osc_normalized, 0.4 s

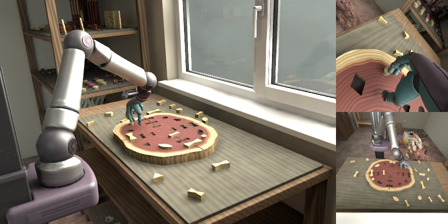R 479 361 71, 6 5 -100, -15 99 4, 43, tips 15 17 124, 23 74 124, 6 77 125, -10 40 66, -21 39 59. Base. Camera -94 -978 582, 46 83 -31, 86 -50 -6

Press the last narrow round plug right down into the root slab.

[0.005, 0.025, 0.136, -0.003, 0.006, 0.006, 0.32, 0.000, 0.042, 0.001, -0.004, -0.050, -0.002, 0.004, -0.051, 0.003, 0.000, 0.000, 0.000, 0.000, 0.000, 0.000, 0.000, 0.000, 0.000]
